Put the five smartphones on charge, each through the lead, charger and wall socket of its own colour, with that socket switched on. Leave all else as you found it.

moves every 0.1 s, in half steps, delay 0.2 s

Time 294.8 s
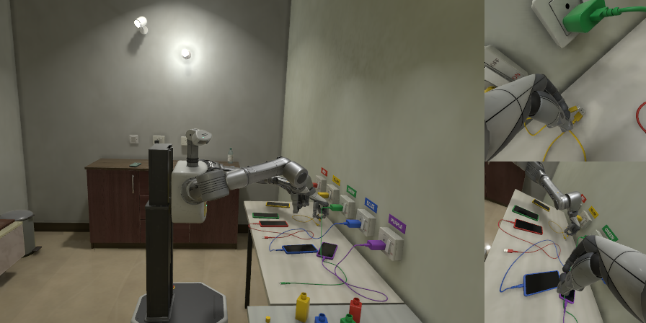C511 R567617594499600501550499587000t518540622i519560624m507547580r489543571e479573535 L613656685498600498400498504000t518456622i520441623m507453573r489455564e534616760

R504500507461548535500 L439410496478428493500t502479489
R504500504469544534500 L461392492481426491500t502478489i504521486m500500499r500500499e512458460
R504500502476536530500 L474386492482426489500t503477488e514418455
R501498501486520518500 L479396492485436489500t503477488i505522485e508396458
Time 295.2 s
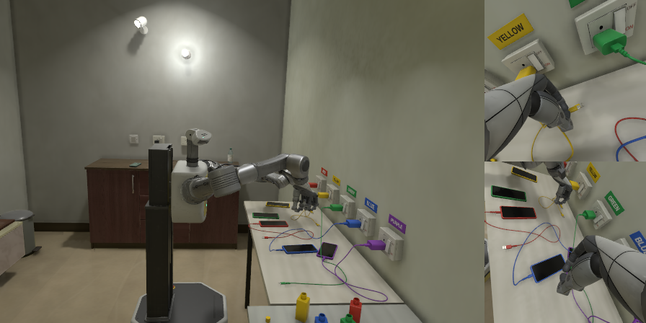C511 R567617595472594480571534562000t518540622i519560624m507547580r489543571e492569541 L599641683508598482410500456000t518457622i519441623m507452572r489455564e535612759

R497498503493508507500 L479416495489448488500t503476487i505523484e500400470
L482448498495468491500t503475486m500500499e498436477
Lt503475486i505524483
Lt503474485i506524482r500499499
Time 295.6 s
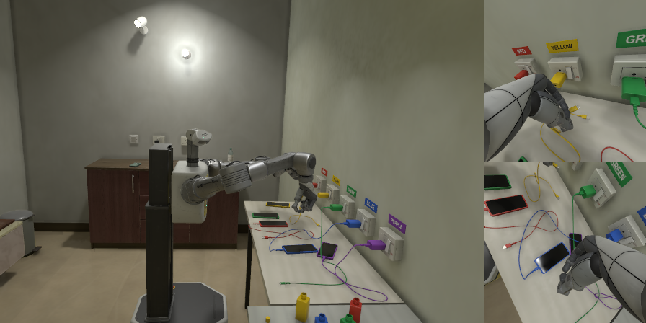C511 R567617594459588477574547548000t518540622i519560624m507547580r489543571e497568544 L596621681526594479437500423000t518456623i519441623m507452571r489455563e535593753

Lt504473485i506525482
Lt504473484i506526481
Lt503472484m500500499
Lt503472483i506527480
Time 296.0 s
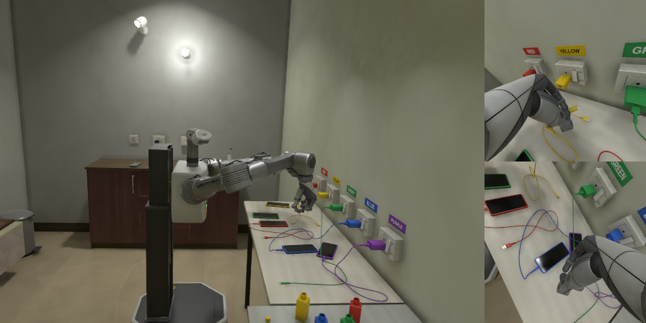C511 R567617595459588476574547548000t518540622i519560624m507547580r489543571e497568545 L596620681526594480438500421000t518456623i519441623m507452570r489454562e535593752

L497498500t504471483i507527479r500500499
Lt504470482
Lt504470482i507528478
Lt504469481i507528477m500499499
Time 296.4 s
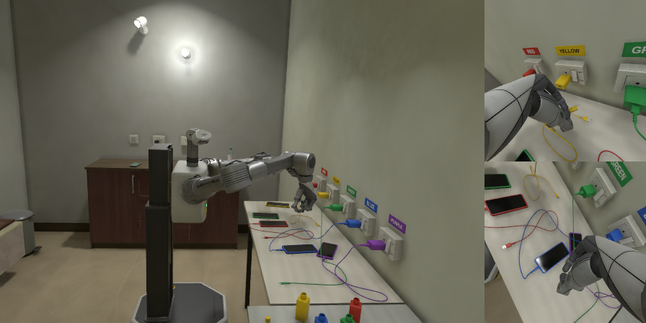C511 R567617595459588476574547549000t518540622i519560624m507547580r489543571e497568544 L596620681526594480438500421000t518456622i519442623m507452569r489454562e535593752

Lt504468481i507529477
Lt504468480i507529476
Lt504468479i507530475r500499499
Lt504467479m500500499
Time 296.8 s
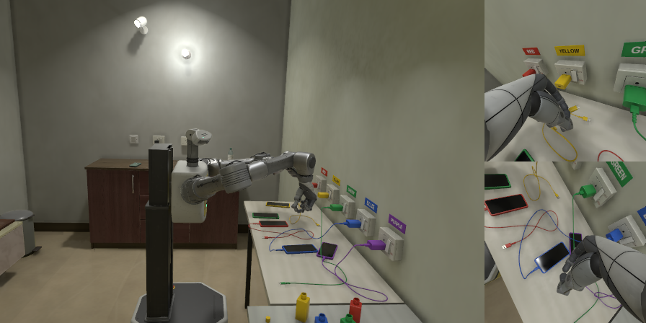C511 R567617595459588476574547549000t518540622i519560624m507547580r489543571e497568544 L596620681526594480438500421000t519456623i519441623m507451569r489454561e535593752

Lt504468479
Lt504468479 B499499505
Lt504468479 B497496514
Lt504468480 B494492526
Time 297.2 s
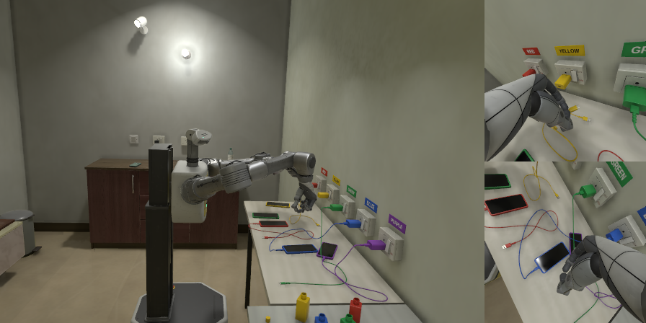C511 R567617595459588476574547549000t518540622i519560624m507547580r489543571e497568545 L596620681526594480438500421000t519456622i520441623m507451568r489453560e535593753

Lt504468480 B491489537
Lt504468480 B489486547
Lt504468480 B488484556
Lt504468480 B487481564
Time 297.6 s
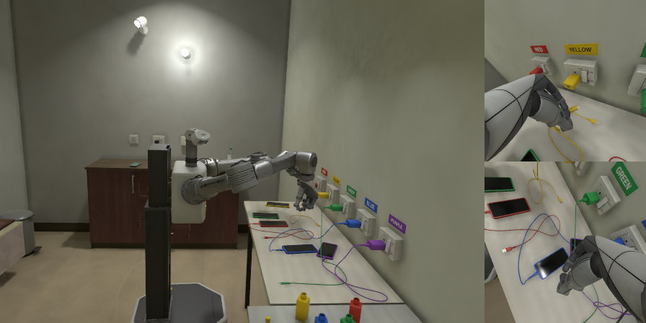C511 R571617603461588473569547555000t518540622i519560624m507547580r489543571e507568548 L592620692528594482445501416000t519456622i520441623m507451568r489453560e524593759

Lt504468480 B485479571
Lt504468480 B484478576
Lt504468480 B483477579
R496496501 Lt504468480 B483476580
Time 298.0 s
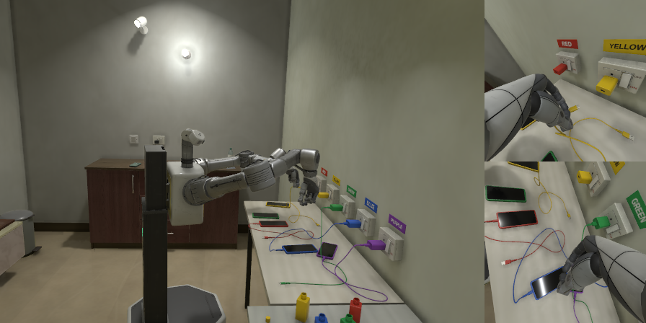C511 R578617625467588466557547567000t518540622i519560624m507547580r489543571e527568559 L581621716531594488463500407000t519456622i520441623m507451568r489453560e500593768

Lt504468480 B483476580
Lt504468480 B484477578
Lt504468480 B484478575
Lt504468480 B485479570
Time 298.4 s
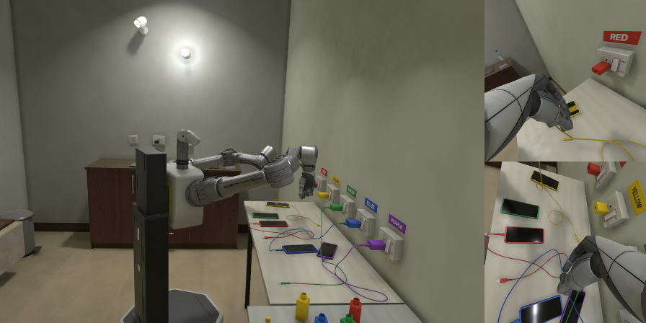C511 R580617651476588459540547579000t518540622i519560624m507547580r489543571e546568575 L562620740533594496486500401000t519456622i520441623m507451568r489453560e471593772

Lt504468480 B486481563
Lt504468480 B488484555
Lt504468480 B490487547
Lt504468480 B492490536
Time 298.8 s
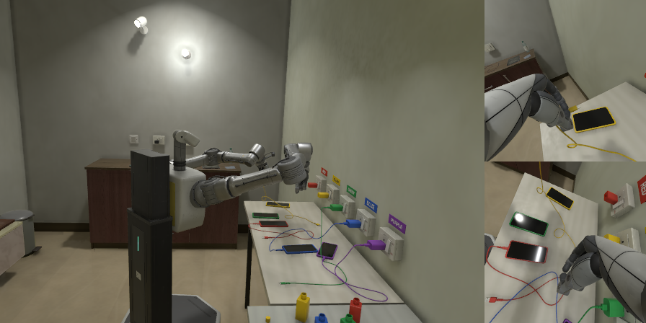C511 R577617673485588455523547585000t518540622i519560624m507547580r489543571e559568591 L542620757533594502506500400000t519456622i520441623m507451568r489453560e447593771

Lt504468480 B495493525
Lt504468480 B497496513
Lt504468480
Lt504468480
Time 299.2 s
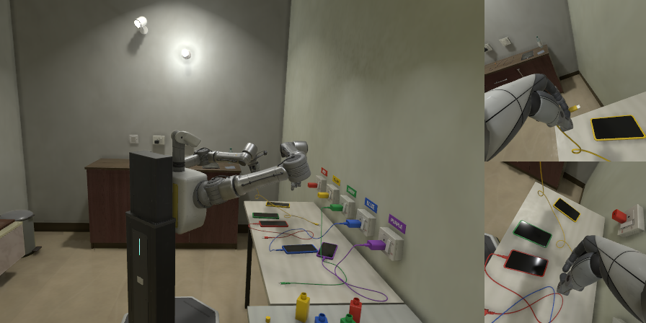C511 R574617684490588454515547587000t518540622i519560624m507547580r489543571e563568599 L531620764533594505515500401000t519456622i520441623m507451568r489453560e437593769

Lt504468480
Lt504468480
Lt504468480
Lt504468480
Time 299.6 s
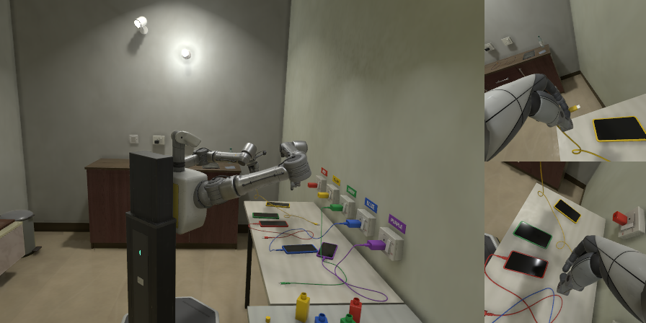C511 R574617684490588454515547587000t518540622i519560624m507547580r489543571e563568599 L530620764533594506515500401000t519456622i520441623m507451568r489453560e437593769

Lt504468480
Lt504468480
Lt504468480
Lt504468480
Lt504468480
Lt504468480
Lt504468480
R497498500 Lt504468480
R498506515 L497514500t504468480e500498500
R501520537 L500534500t504468480e494494503
R504536567 L504562504t504468480e496490501
R507550591 L504586507t504468480e496508504
R507560607 L504602507t504468480e501538504
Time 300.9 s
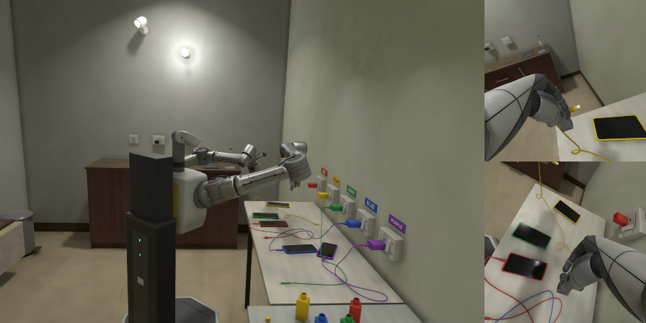C511 R575620689489588454515547587000t518540622i519560624m507547580r489543571e565569606 L531626764533594506515501401000t519456622i520441623m507451568r489453560e437591769

R507564612 L504606507t504468480i507531474
R508564614 L505602506t504468480
R508562614 L506596503t504468480
R507562612e490540620 L504576502499500499500t504468480
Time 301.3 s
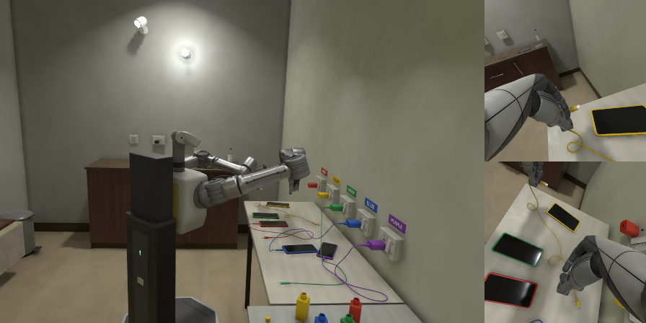C511 R577633712489588453514548587000t518540622i519560624m507547580r489543571e567574629 L533648766532594506516500401000t519456622i520441623m507451568r489453560e437602770

R507562612e480542624 L500554503t504468480
R507560607 L499526501t504468480
R506558599 L497510500t504468480
R504544580 Lt504468480
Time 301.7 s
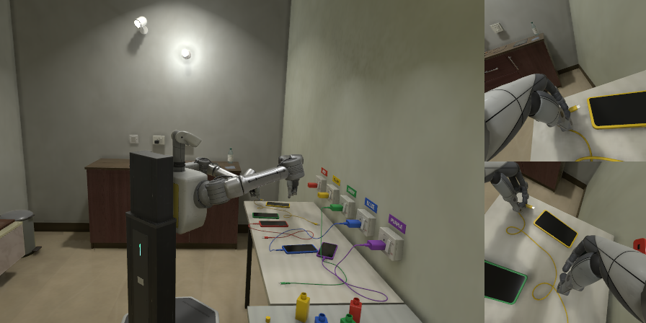C511 R579646736489588453514548587000t518540622i519560624m507547580r489543571e563583654 L534663767533594505516500401000t519456622i520441623m507451568r489453560e438610769

R503532557 Lt504468480
R501516531 Lt504468480
Lt504468480
Lt504468480
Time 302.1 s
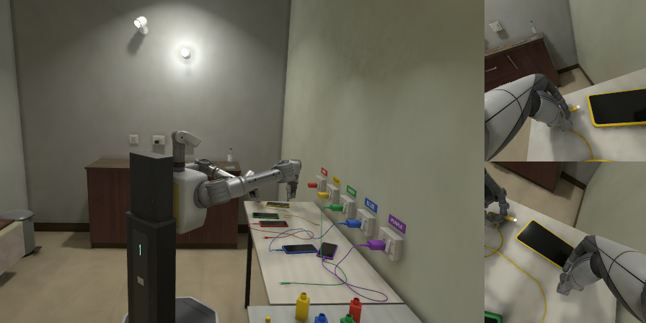C511 R580656751489588453514548587000t518540622i519560624m507547580r489543571e557591669 L534663767533594505516500401000t519456622i520441623m507451568r489453560e438610769

Lt504468480
Lt504468480
L497498500t504468480
L497498500t504468480
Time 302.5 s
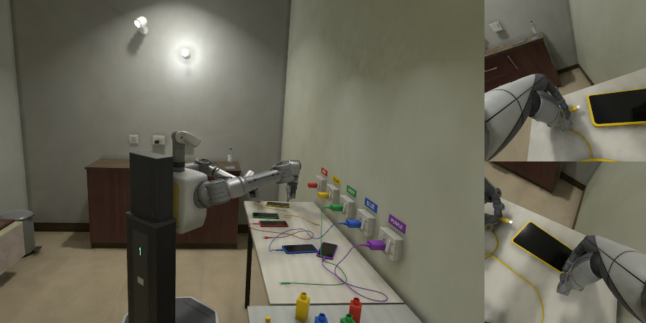C511 R581656752490588454515547587000t518540622i519560624m507547580r489543571e557591669 L534663767533594505516500401000t519456622i520441623m507451568r489453560e438610769

R497496500 Lt504468480
L499498501t504468480
Lt504468480
R497498500 L497498500t504468480
Lt504468480
Lt504468480
Lt504468480
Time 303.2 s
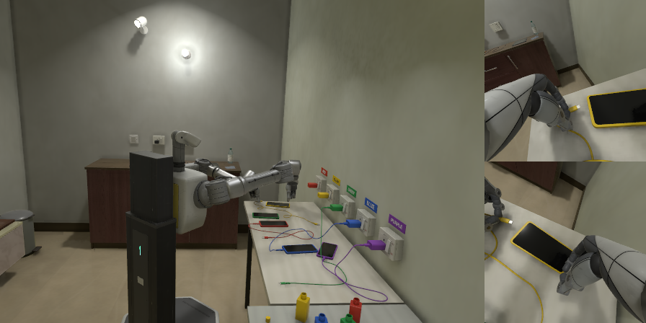C511 R581656752490588454515547587000t518540622i519560624m507547580r489543571e557591670 L534663767533594505516500401000t519456622i520441623m507451568r489453560e438610769

Lt504468480
R497502497 L499500499503500500500t504468480
R497514497 L503506497506498500500t504468480
R497524497501498501500 L509510495508498500500t504468480
R497528497 L510512493510500502500t504468480
R499526499 L510512493508500500500t504468480
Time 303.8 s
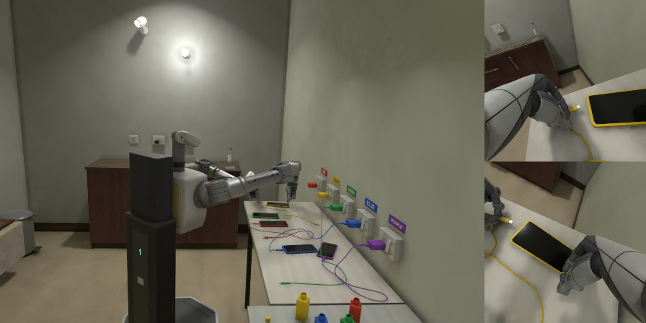C511 R581659752489588454514547587000t518540622i519560624m507547580r489543571e557592669 L535665767532594509516503401000t519456622i520441623m507451568r489453560e440611768

R496524498 L509508498t504468480e515498489
R496524498e494514511 L509502498t504468480e513498488
R496524498 L509498498t504468481
R494528497i499504502 L506500497t504468481
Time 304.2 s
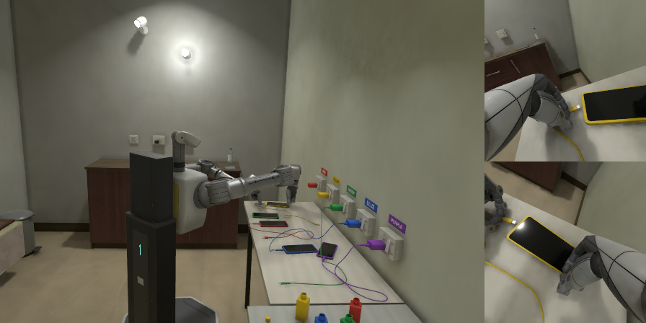C511 R581663753489589455514546588000t518540622i520558622m507547580r489543571e558595670 L537666766532594512516507402000t519456622i520441623m507451568r489453560e443610766

R495526494i499506503 L502502496501500501500t504468480
Ri498509504 L502500496501504501500t504468480
Ri498510505 L501500499500514500500t504468480
Ri498512506 L500498503499526499500t504468480
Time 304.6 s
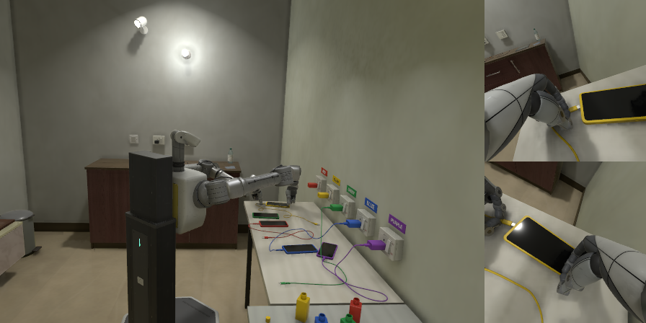C511 R581664753490590457514544588000t518540622i520554620m507547580r489543571e558595670 L538667765531594513516508402000t519456623i520441623m507451568r489453560e444611765

Ri497513507 L501498507499532499500t504468480
Ri497515507 L502498509500532500500t504468480
Ri497516507 L505498509500532500500t504468480
Ri497517507 L505498506500526500500t504468480e474492516
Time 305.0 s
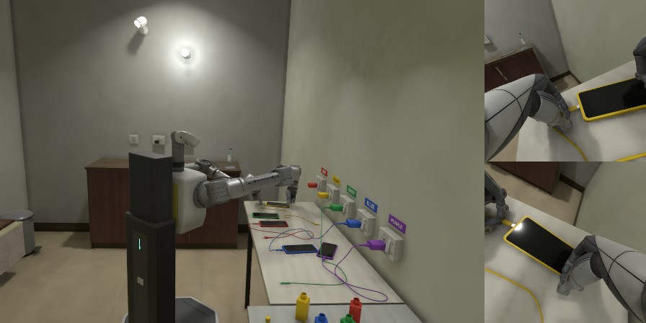C511 R581664753490590457514544589000t518540623i520555621m507547580r489543571e558595669 L538667766533594506496508400000t519456623i519441623m507451568r489453560e438610769

Ri497518507 L506498503t504468480e488492508
Ri497519507 Lt504468480
Ri497519506 L504498499500502500500t504468480
Ri497520506 L504498499t504468480
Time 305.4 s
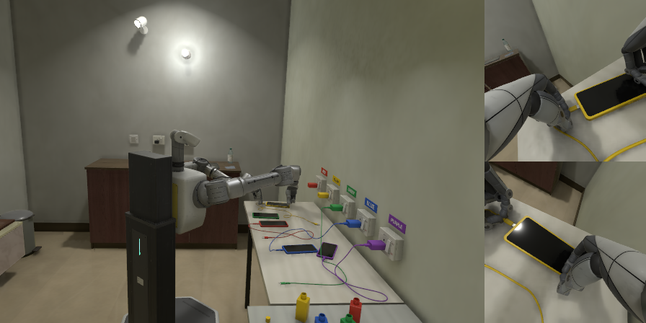C511 R581664753490590457514544589000t518540623i520556622m507547580r489543571e558596669 L538667767534594502484508402000t519456623i519441623m507451568r489453560e435609771

Ri497521507 Lt504468480
R495528494i496522507 Lt504468480
R495536494 L504500499500504497500t504468480
R495542494i496523507 Lt504468480i508531473
R495542494i496525507 L509500498t504468480
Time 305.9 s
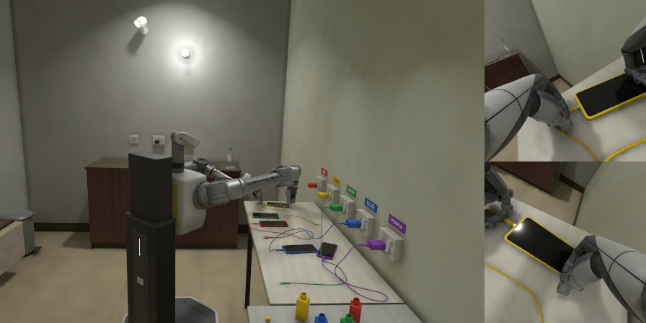C511 R581664753490590457514544589000t518540623i520556622m507547580r489543571e558596669 L538666767534594502483508402000t519456623i519441623m507451568r489453560e434609772

L513500499500502500500t504468480
Ri496528508 L517500498t504468480
Ri495529508 L519500497t504468480
Ri495530508 L520500495t504468480
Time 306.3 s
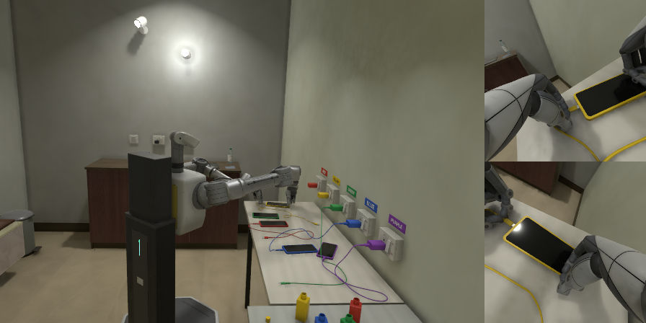C511 R581664753490590458515543589000t518540623i520555621m507547580r489543571e558596669 L539666767534594501482508402000t519456623i519441623m507451568r489453560e434609772

Ri495531509 L517502495t504468480
Ri495533509 Lt505467479i508530476
Lt505467479
Ri495534509 Lt505467479
Lt505467479
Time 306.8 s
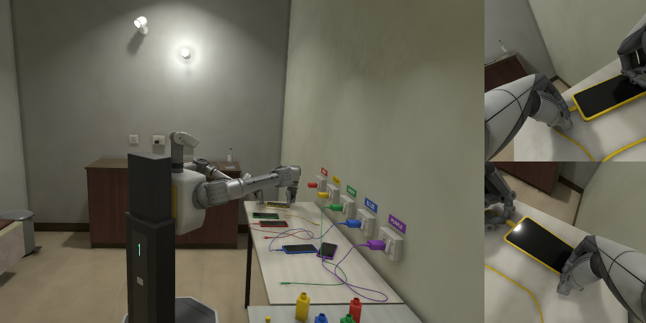C511 R581664753490590458515543589000t518540623i520555622m507547580r489543571e558597669 L540666767534594501482508402000t519456622i519441623m507451568r489453560e435610771

L510500496t502479489i504520487
R495536494 L503500497500500500500t501496498i501504498
R493532493 L497498500t500501500i500499500
R495524491 L496500501
R496516493 L496500501t500501500i500499500
R497506494i495532508 L494500503t500502500i500499500
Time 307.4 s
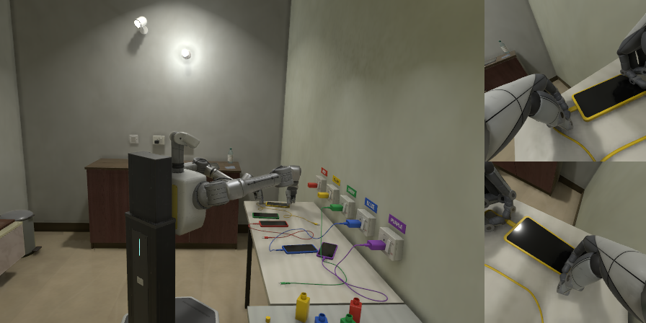C511 R581664753490590458514543589000t518540623i520557623m507547580r489543571e558596669 L540666767534594501481508402000t518457623i519440623m507451568r489453560e434610772

R497496497 L491496502t499504500i499496500
R497488497 L487488501t499508500i499492500m500501505r500502504
R497474497i496522505 L482472500t499508500m500501506r500501505
R496454496i497515503e495496510 L474458502i499497500m500500506r500501506e482470510
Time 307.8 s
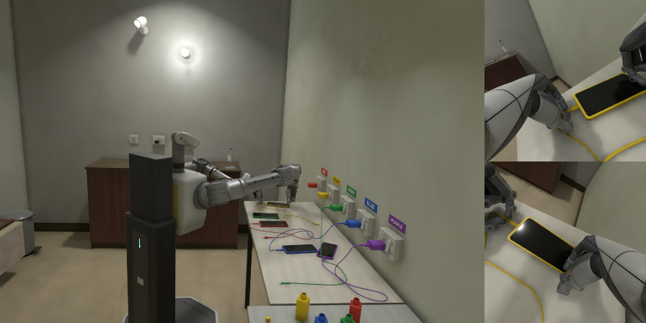C511 R581661753489589456514545588003t518540623i517572628m507547580r489543571e558595669 L538665767534594501481508402002t518461623i519435623m507452569r489454561e433609773

R494438481501498499500i499504501e504462483 L460452504498500504500m500500506r500501506
R489432446511488498500i503483496 L437452514499500514500m500501505
R483432410520480495500i504477494 L418464523498502521500m500501504r500502503
R483436389524476497500i503482494 L405480529499504525500m500500502r500501502e438464524
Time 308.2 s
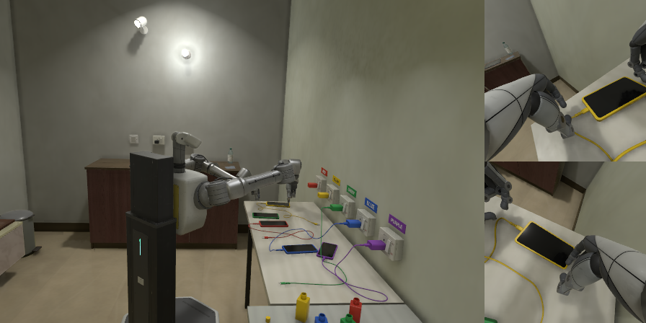C511 R580650748492590458511543590007t518541622i516580630m507547580r489543571e561586661 L530657769531595501481507402008t517467623i518432624m507453577r489455569e426601776

R483438383527474500500i501491497 L395492536499504528500m500500502e434466522
R480436383528472501500 L391498537497502530500e430468521
R479436381528472501500 L398500536496502528500
R481436380528472504500 L414500530497504524500
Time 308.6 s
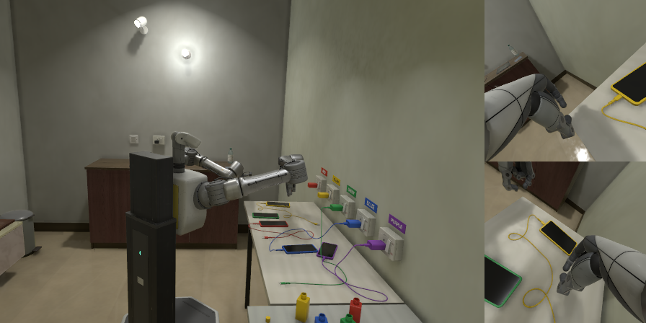C511 R577637725501597476494524597000t518540622i519562624m507546580r489543571e569579626 L508654776513599499478502402008t517467623i518432624m507453580r489457571e411593781

R483438380528472507500 L435500521498502518500
R485438382526472508500 L467500511499500511500
R486442389524472508500
R488450406521476508500
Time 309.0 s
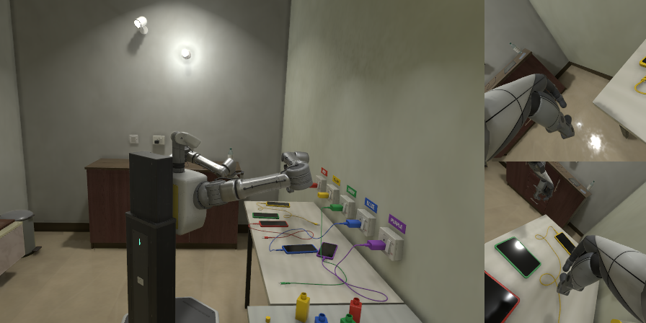C511 R574624701501600497473503596000t518540622i519562624m507546580r489543571e565578593 L494654780500600497477497403008t517467623i518432624m507453580r489456571e402590783

R491462433515484508500
R493480466507492505500
hold
hold
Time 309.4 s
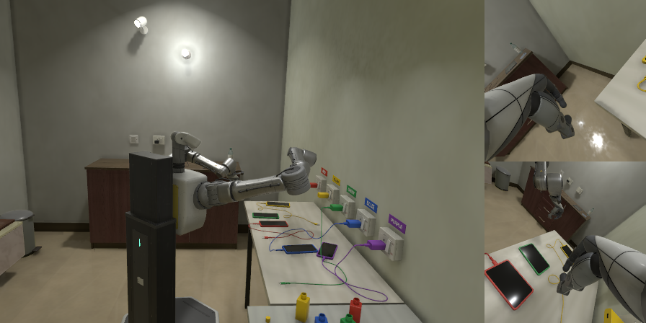C511 R572617687497600509462491592000t518540622i519562624m507546580r489543571e558577578 L494654780499600498477497403008t517467623i518432624m507453580r489456571e403590783

L497500500
hold
hold
B498497495
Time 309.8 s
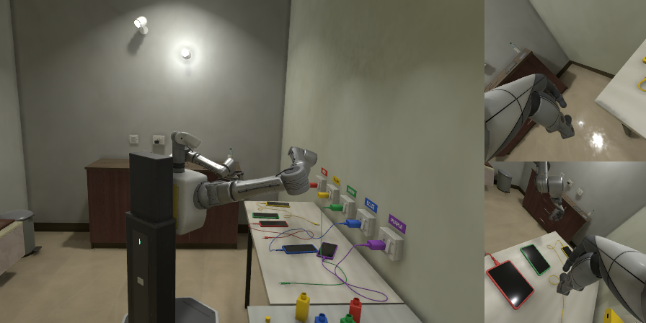C511 R572617687497600508462491592000t518540622i519562624m507546580r489543571e559577578 L494654780499600498477497403008t517467623i518432624m507453580r489456571e403590783

B494490484
B489482470
B484474458
B480467447
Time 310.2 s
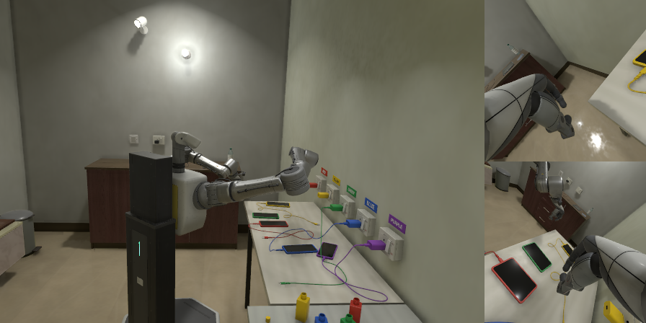C511 R575617676497600508466492594000t518540622i519562624m507546580r489543571e557577568 L502654773499600497473497404008t517467623i518432624m507453580r489456571e411590779

B476462437
B473459429
B471456425
B470455423
